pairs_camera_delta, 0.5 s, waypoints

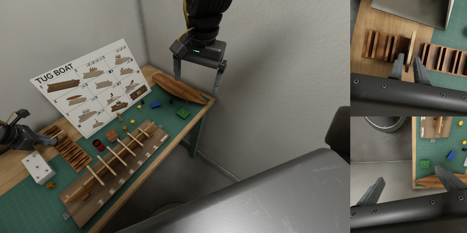R 62 -104 437, 1 61 79, -88 -37 29, 110. L -530 102 623, 26 27 93, 81 47 -36, 22. Base. Camera 598, 0 -61 -79

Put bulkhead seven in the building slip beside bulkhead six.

R: position x=+0 y=+0 z=+0 | L: position x=+0 y=+0 z=+0 grip=-22 | base forward=+0 left=+0 turn_left=+0.0
